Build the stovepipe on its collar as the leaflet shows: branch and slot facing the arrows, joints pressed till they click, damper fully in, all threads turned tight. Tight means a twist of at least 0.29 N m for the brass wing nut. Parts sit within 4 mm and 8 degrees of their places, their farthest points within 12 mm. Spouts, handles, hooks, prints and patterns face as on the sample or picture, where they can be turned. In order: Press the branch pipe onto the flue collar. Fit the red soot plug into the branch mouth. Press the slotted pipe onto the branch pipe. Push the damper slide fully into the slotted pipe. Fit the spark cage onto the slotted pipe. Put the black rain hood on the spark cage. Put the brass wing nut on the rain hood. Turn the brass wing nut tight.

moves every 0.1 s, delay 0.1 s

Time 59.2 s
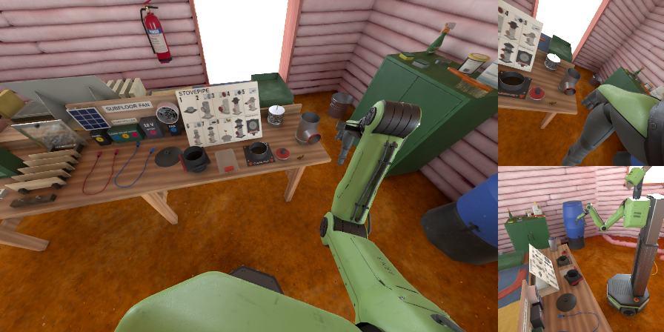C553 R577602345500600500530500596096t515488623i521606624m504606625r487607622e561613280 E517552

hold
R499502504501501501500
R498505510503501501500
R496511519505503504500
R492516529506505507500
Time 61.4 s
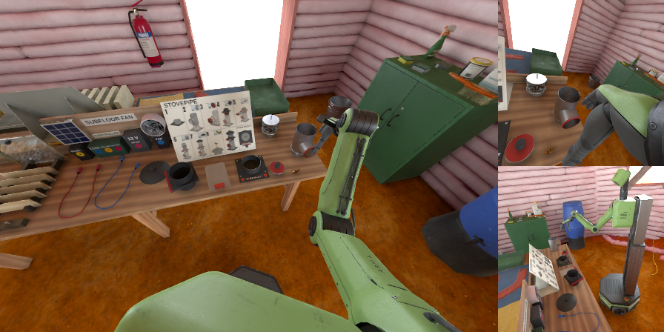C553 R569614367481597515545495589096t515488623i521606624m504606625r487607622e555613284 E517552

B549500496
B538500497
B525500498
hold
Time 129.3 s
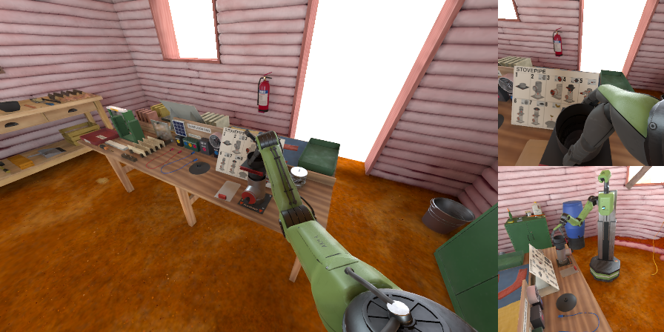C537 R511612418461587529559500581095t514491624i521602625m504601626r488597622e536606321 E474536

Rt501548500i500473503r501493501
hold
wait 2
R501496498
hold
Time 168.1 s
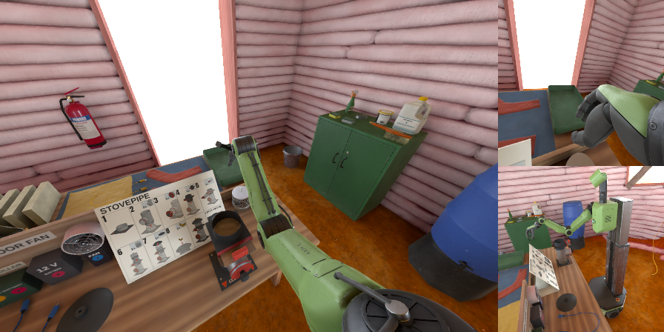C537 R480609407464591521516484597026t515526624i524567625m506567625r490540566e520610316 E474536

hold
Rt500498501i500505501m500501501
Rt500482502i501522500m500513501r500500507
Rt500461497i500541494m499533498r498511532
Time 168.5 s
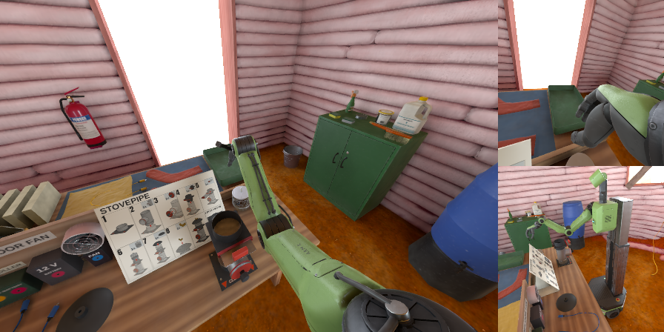C537 R480609407464591521516484597030t515524625i524570625m506568626r490540566e520610316 E474536

Rt500448486i498548487m498548490r497551548
Rt498458482i497539484m498548483r496581533
Rt498476485i498523487r498576505
Rt501491492m499514491r501542489
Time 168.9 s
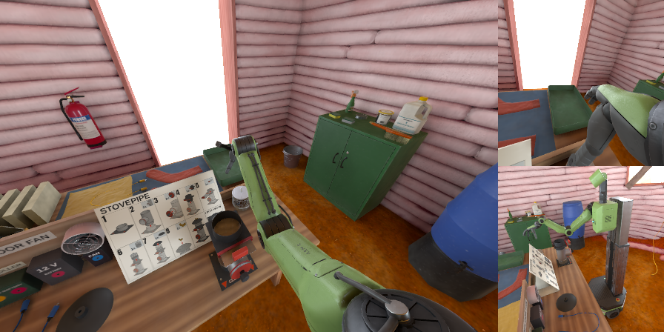C537 R480609407464591521516484597096t514467610i522626610m505626612r486615613e520610316 E474536

Rt501496496r502516492
Rt501500500i499499501m500499501r501503499
R501503500500501501500t500508507i499489509m500490509r500491508
R503509500499503502500t500512509i500487510m500488510r500487510
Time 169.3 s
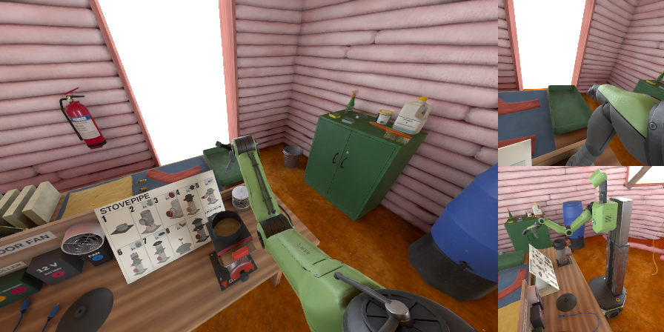C537 R480609407464591521517484597096t515466609i521627610m504627612r487627608e520610316 E474536

R506519500499506505500t500512508i500488509m500488509r500488508
R509528501498509508500t500508505m500493504r500494504
R513537500498512511500i500497502
R516543499498513512500t500503502i500493503m500496501
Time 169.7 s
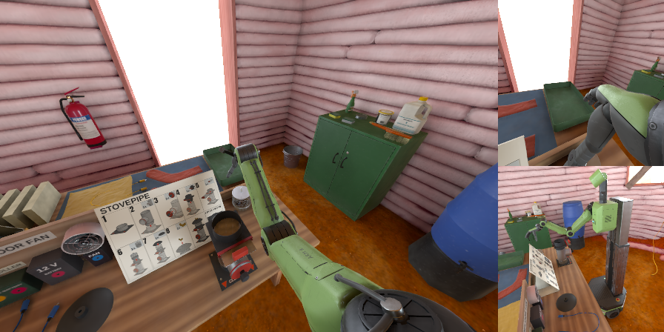C537 R484620407457587523530490595096t515479618i521615619m504615620r487616616e524616312 E474536

R516543498498513512500t500494496i500499500m500499500
R515538498498512512500t500498499
R512530498499510509500t500507502i500498500m500499500
R509520498499506506500t501521507i500489504m500494502
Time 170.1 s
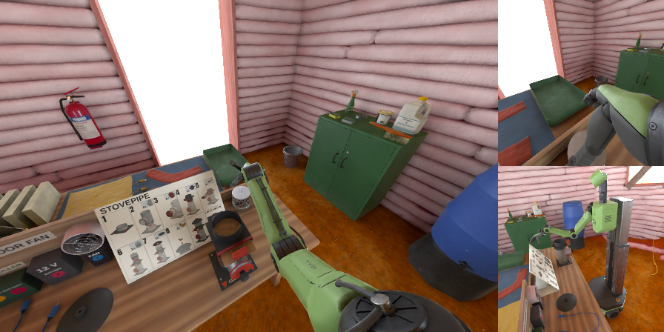C537 R489636407447580529547498588096t515479618i521612620m504614620r487615617e531623305 E474536

R505511498500503503500t501500500i500502499m500501500
Rt500502501i500501500m500500501
R500501500t500490496i500507497m500504499
R500500500500500500500
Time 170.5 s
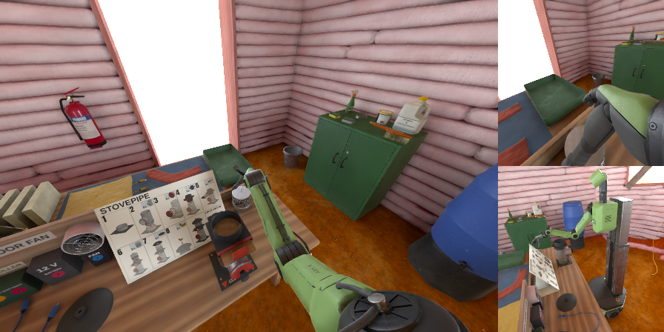C537 R491639406446578531549500587096t515485620i521611620m504613621r487615617e532625304 E474536

Ri500503499
R500502500
R500506500
R500514500
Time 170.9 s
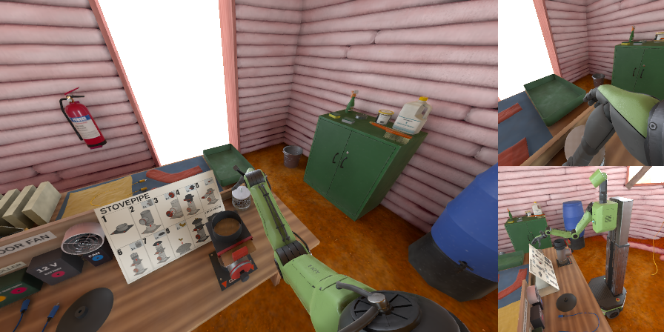C537 R491640406446578531549500587096t516480618i521614619m504615621r487615617e532625304 E474536

R499521500
R499524500500499500500
R500526500
R500526499
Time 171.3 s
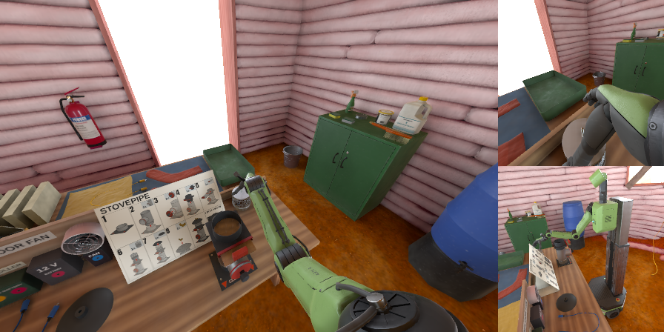C537 R490649406445578530548500587096t516480618i521614619m504615621r487615617e532626302 E474536

R500524499500499500500
R500520500
R501516500
R501512500
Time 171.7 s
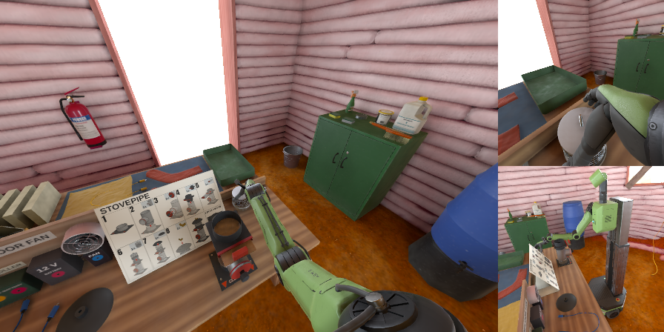C537 R490658406445578529547500588096t516480618i521614619m504615621r487615617e532627301 E474536

R500509500
R500504500500500500500
R500501500
hold
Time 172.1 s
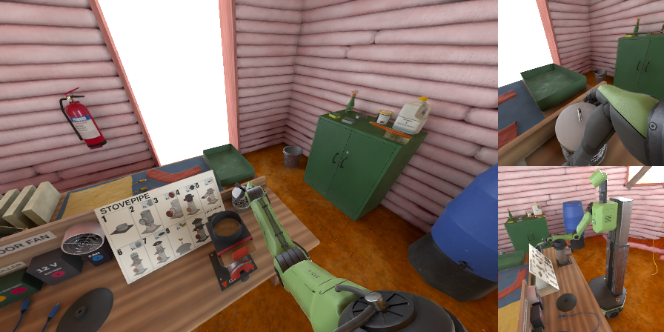C537 R491661406445578529547500588096t516480618i521614619m504614621r487615617e532627300 E474536

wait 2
Ri500499500m500499500
Rt500504503i500495503m500495503r500495503
hold
Ri500496503m500496503r500495503
Rt500504503i500495503m500495503r500495503
Rt500504502i500494503m500495502r500495502
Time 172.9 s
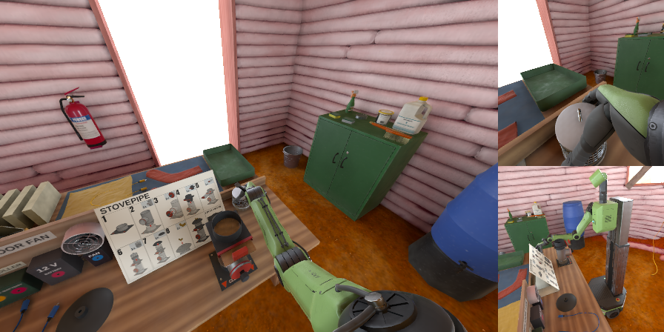C537 R491661406445578529547500588096t515483621i521610623m504610624r488610620e532627300 E474536

Rt500505502i500497501m500494501r500495501
Rt500507502m500495500r500495500
Rt500501501m500495500r500495500
Ri500501500m500495500r500495500
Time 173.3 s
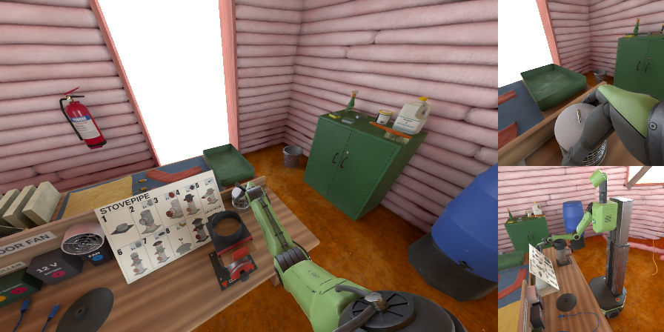C537 R491661406445578529547500588096t515489623i521606624m504603625r488603621e532627301 E474536

Rt500507502i500496501m500497500r500498500
Rt500529504i499485504m500493501
Rt501547502i499476504m500488501
Rt501548500i499475504m500484501
Rt501551499i499468504m500477499r500491501
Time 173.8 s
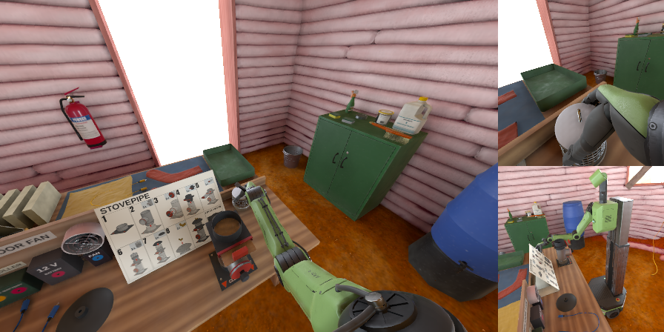C537 R491661406445578529547500588094t516495625i521604625m504603625r488601621e532627301 E474536

Rt501549499
hold
Rt501551499i499470504
R500498500
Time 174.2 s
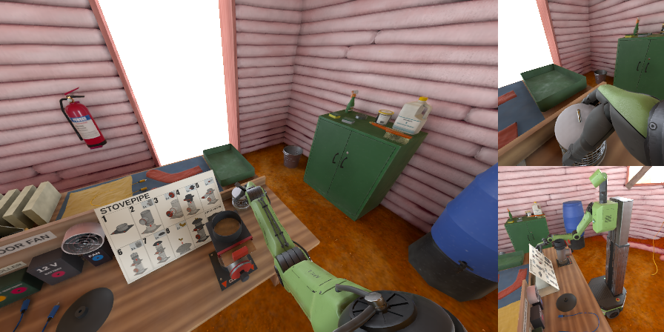C537 R491661406445578530547500588095t516492624i521602625m504601625r487598622e532627301 E474536

R499492500
R499483501500501500500
R499473501
R500472500500501500500t500552499
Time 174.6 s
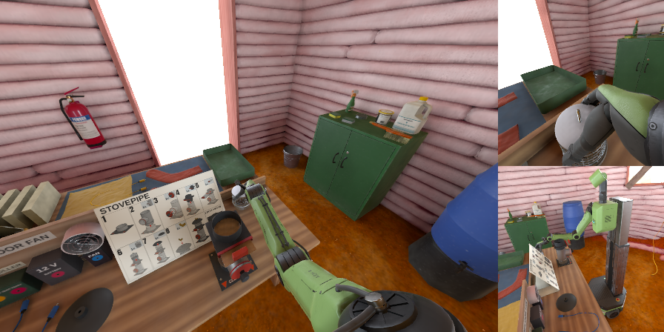C537 R491657406445578530548500588095t516492624i522603625m503601625r487598622e532627300 E474536

R500478499
R499488499
R499495500
hold
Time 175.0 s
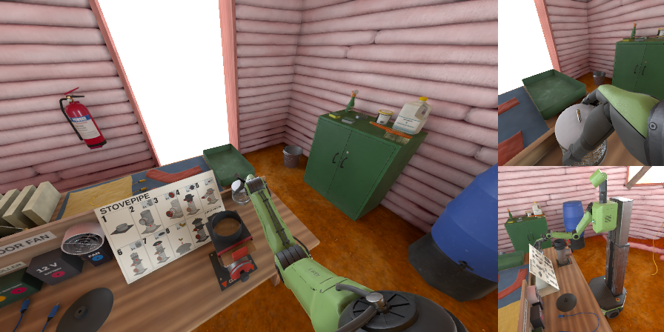C537 R491649406445578530549500587095t516492624i522603625m503601625r487598622e532626302 E474536

hold
Rt499552499m502479499r502493501
B495500500
B483500499
B467500497
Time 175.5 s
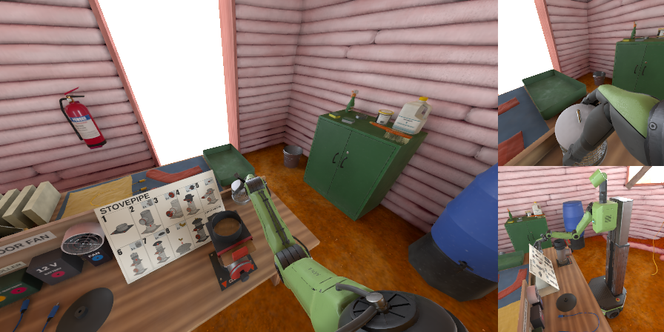C537 R491649406446578530549500587095t515492624i522603625m504601625r487599622e533626300 E474536

B454500496
B446500495
B444500495
B447500495
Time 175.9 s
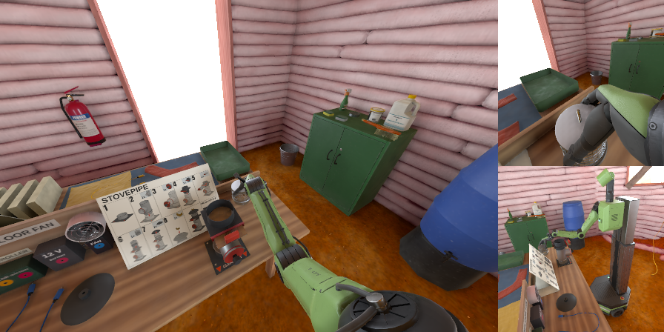C537 R490649406445578530549500587095t514492624i522603625m504601625r487599622e534626300 E474536

Rt501552499i497471503 B457500496
B471500497
hold
hold
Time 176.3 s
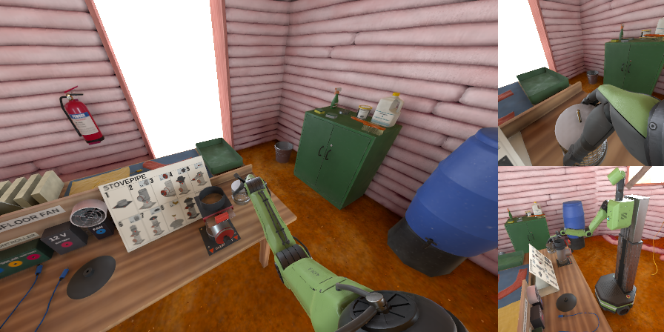C536 R490648407445578530549500587094t514492624i521602625m504601625r487599622e532626303 E474536

hold
hold
hold
hold
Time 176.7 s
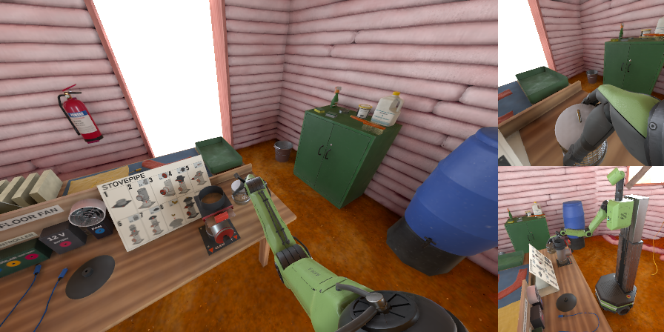C537 R491649406446578530549500587094t514492624i521602625m504601625r487599622e533626301 E474536

hold
hold
R498493499500499499500
R496485496
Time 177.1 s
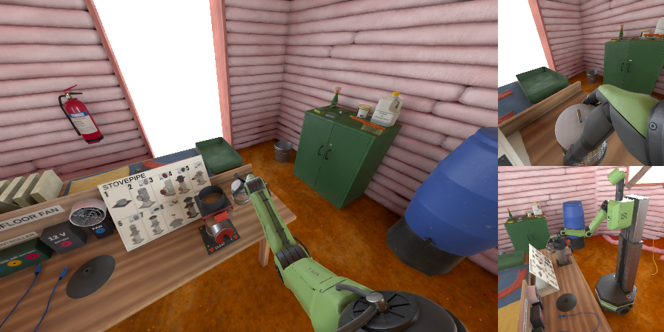C537 R491649406446578530549500587094t514492624i521602625m504601625r487599622e532626302 E474536

R494473494501498498500
R492464492502496497500
R490454491502495496500t502552499i498472503m501478499
R490450489502495496500
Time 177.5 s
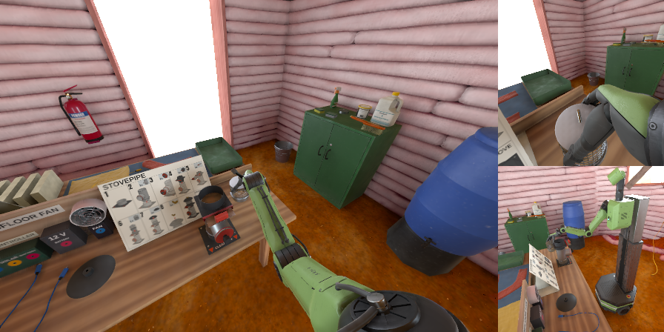C537 R488637403447580529545497589094t515492624i521602625m504601625r487599622e530625303 E474536

R490448488502495497500
R490449487502495497500
R490450485502495497500
R489452482502495498500
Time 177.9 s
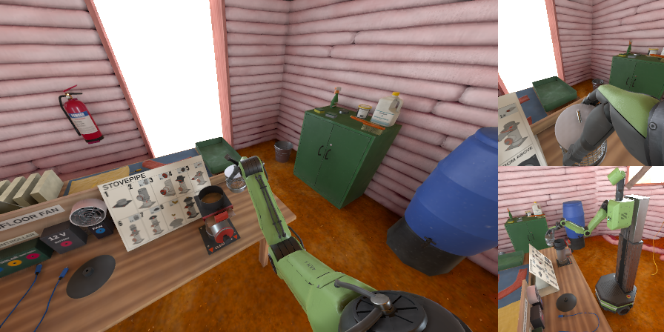C537 R484615398449581528538492592094t515492624i520602625m504601625r487598622e526621308 E474536

R487454478502494499500
R485457475501494500500
R481462470500494501500
R479469466499493502500
